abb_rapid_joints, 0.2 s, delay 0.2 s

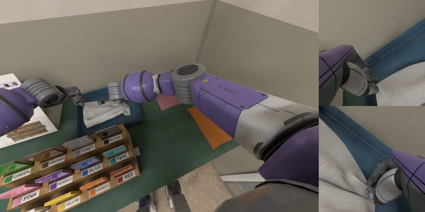R joints 92 0 -102 63 -141 55 -104, 577 101 22, 0 0 -100, 99 16 0, 0, tips 16 43 121, 21 57 124, 4 58 124, -13 56 122. L joints 89 58 -85 97 43 -56 62, 567 284 95, 0 1 -100, -99 -14 0, 0, tips 13 -38 125, 21 -49 125, 4 -48 125, -12 -47 121. Torso joints 464. Base. Head -15 55. Camera 141 -18 541, 56 -15 -82, -26 -97 0
T_ROB_R: MoveAbsJ [92.2,0.4,-102.5,62.9,-140.9,55.4,-103.9], vmax, fine, tool0;
T_ROB_R: g_MoveTo 0.0;
T_ROB_R: Set_thumb [16.4,43.5,121.4];
T_ROB_R: Set_index [21.3,57.4,123.9];
T_ROB_R: Set_middle [4.0,57.8,123.9];
T_ROB_R: Set_ring [-12.8,55.9,121.5];
T_ROB_L: MoveAbsJ [88.8,57.9,-84.6,97.2,42.5,-55.9,62.2], vmax, fine, tool0;
T_ROB_L: g_MoveTo 0.0;
T_ROB_L: Set_thumb [12.7,-38.0,124.9];
T_ROB_L: Set_index [20.7,-48.8,125.1];
T_ROB_L: Set_middle [3.9,-47.6,125.2];
T_ROB_L: Set_ring [-12.5,-46.9,121.2];
Set_torso [464.5];
Set_base [0.0,0.0,0.0];
Set_head [-15.0,54.9];

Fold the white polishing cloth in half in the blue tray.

T_ROB_R: MoveAbsJ [95.1,2.9,-101.4,67.7,-138.9,58.0,-104.5], vmax, fine, tool0;
T_ROB_R: Set_thumb [16.4,48.5,119.5];
T_ROB_R: Set_index [20.3,52.4,122.9];
T_ROB_R: Set_middle [4.0,55.8,123.9];
T_ROB_R: Set_ring [-12.8,54.9,121.5];
T_ROB_L: MoveAbsJ [88.8,58.4,-84.5,98.2,42.5,-56.4,62.5], vmax, fine, tool0;
T_ROB_L: Set_thumb [16.0,-56.1,118.4];
T_ROB_L: Set_index [19.8,-39.3,121.4];
T_ROB_L: Set_middle [4.4,-43.5,123.1];
T_ROB_L: Set_ring [-12.5,-47.6,121.1];
Set_head [-14.9,54.9];
